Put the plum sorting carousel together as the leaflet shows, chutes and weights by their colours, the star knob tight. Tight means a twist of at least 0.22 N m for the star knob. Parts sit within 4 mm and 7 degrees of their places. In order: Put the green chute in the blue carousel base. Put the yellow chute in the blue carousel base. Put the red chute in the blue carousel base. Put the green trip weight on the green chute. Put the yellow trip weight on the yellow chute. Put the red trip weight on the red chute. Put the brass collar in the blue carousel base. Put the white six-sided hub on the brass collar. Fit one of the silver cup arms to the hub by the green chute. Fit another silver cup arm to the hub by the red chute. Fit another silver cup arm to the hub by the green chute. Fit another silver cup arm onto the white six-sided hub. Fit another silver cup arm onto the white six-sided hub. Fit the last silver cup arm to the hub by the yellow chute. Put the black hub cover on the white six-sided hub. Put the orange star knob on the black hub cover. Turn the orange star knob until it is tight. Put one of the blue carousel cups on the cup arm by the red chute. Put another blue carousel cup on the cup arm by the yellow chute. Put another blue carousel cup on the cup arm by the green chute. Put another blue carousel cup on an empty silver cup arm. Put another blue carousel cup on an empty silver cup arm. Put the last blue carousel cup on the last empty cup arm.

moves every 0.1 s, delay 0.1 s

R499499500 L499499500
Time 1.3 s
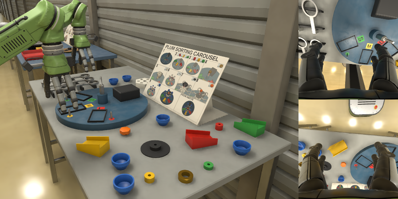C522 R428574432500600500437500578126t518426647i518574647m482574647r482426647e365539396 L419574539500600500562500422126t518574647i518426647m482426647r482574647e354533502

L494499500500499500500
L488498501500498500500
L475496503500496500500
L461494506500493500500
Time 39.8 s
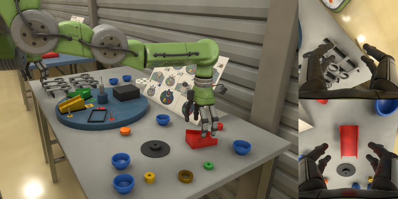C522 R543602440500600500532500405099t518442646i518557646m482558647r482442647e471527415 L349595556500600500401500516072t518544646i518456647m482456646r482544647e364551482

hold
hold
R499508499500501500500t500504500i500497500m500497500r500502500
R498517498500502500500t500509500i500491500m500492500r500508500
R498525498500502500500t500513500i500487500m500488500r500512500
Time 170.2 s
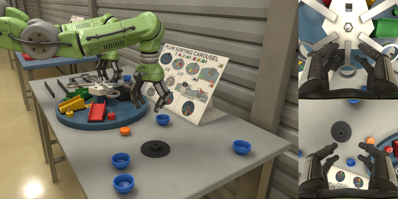C522 R499582440500600500410500543051t519467647i518534647m482534646r482466647e423526425 L450588531494599490412500548061t519539646i518462646m482469647r482531647e379530515

L490483511500502500500t500502500i500493500
L480486522500504500500t500494501i500505500
L469492535500506500500i500509501
L461496546500508500500
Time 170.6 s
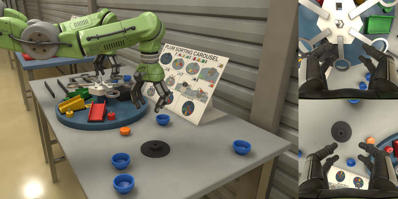C522 R499582440500600500410500543051t519467647i518534647m482534646r482466647e423526425 L444583539494599490415500552066t519540647i518458646m482462647r482538646e375532518

L456499551500509500500i500504500
L455499553500509501500t500499500i500502500
L455501552501509501500
L455504552501510501500
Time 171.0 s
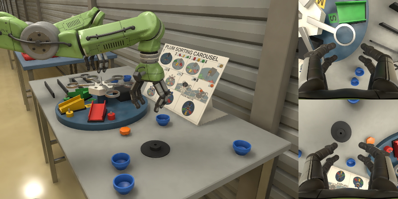C522 R499582441500600500410500543051t519467647i518534647m482534646r482466647e423526425 L426582560494599491422501563060t519538647i518462646m482462647r482538646e365534525

L456510551500510501500
L457514550500509501500
L457518550501509500500
L458519550501509500500
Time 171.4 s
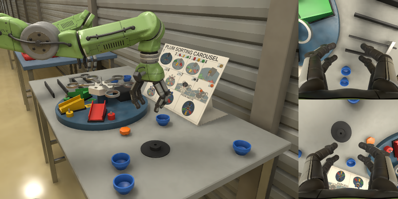C522 R499582441500600500410500543051t519467647i518534647m482534646r482466647e423526425 L408588581492599492431501573060t519538647i518462646m482462647r482538646e357535533

L458520549501509500500
L457519549501509500500
L459518547501508500500
L461517546501508500500
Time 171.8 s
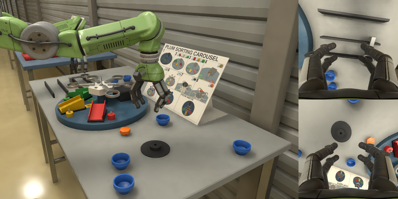C522 R499582441500600500410500543051t519467647i518534647m482534646r482466647e423526425 L391596601491599492441501581060t519538647i518462646m482462647r482538646e352534543

L468514537501506501500
L478509525501504500500
L488504513502503500500
L495501504
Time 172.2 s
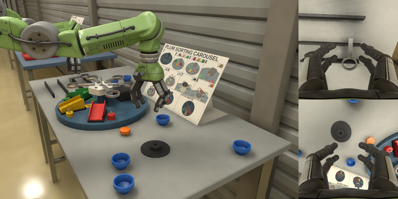C522 R499582441500600500410500543051t519467647i518534647m482534646r482466647e423526425 L381601613491599493447501585060t519538647i518462646m482462647r482538646e349531550

L499499499501500500500
hold
L500499499
hold
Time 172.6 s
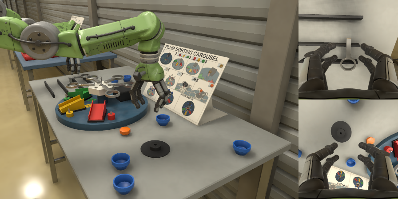C522 R499582441500600500410500543051t519467647i518534647m482534646r482466647e423526425 L381601613490599494447500585060t519538647i518462646m482462647r482538646e349531550

hold
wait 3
L500499498
hold
L500499498
